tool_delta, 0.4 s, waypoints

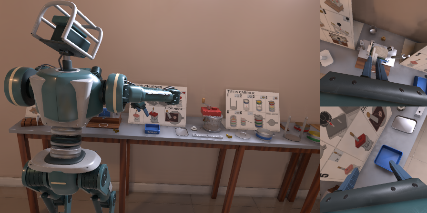R -73 565 1373, 41 85 33, 64 -1 -77, 88. L -374 482 1399, -5 88 48, 99 0 11, 13. Base. Camera 690, 3 35 94, 100 -8 0

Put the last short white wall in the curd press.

R500501500 L525579520499501501495 B500500500
